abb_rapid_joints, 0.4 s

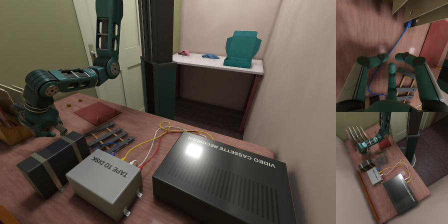R joints -37 12 90 -29 -84 -164, 409 137 51, -14 -42 -90, -96 -16 22, 19, tips 0 -18 152, 15 9 152, -16 9 152. Torso joints 749. Base. Camera 281 776 438, -45 -73 -52, -86 52 1
MoveAbsJ [-37.1,11.8,89.7,-29.0,-83.9,-164.2], vmax, fine, tool0;
g_MoveTo 19.3;
Set_thumb [0.0,-18.1,152.5];
Set_index [15.3,8.9,152.4];
Set_middle [-15.6,9.0,152.4];
Set_torso [748.8];
Set_base [0.0,0.0,0.0];

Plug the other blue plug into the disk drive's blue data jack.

MoveAbsJ [-36.5,10.8,89.1,-28.9,-82.2,-163.9], vmax, fine, tool0;
Set_thumb [0.0,-18.2,152.9];
Set_index [15.8,8.8,153.0];
Set_middle [-15.8,8.8,153.0];
Set_base [0.3,0.0,0.0];
